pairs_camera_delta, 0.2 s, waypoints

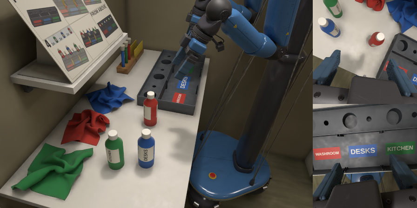R 163 -337 1165, -28 73 62, 15 -60 78, 94. L 76 -125 801, -49 69 53, -2 -62 79, 94. Base. Camera 704, 3 -79 -62

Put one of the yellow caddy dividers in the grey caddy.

R: position x=+1 y=+0 z=+0 | L: position x=+1 y=+0 z=+0 | base forward=+31 left=-3 turn_left=-2.3
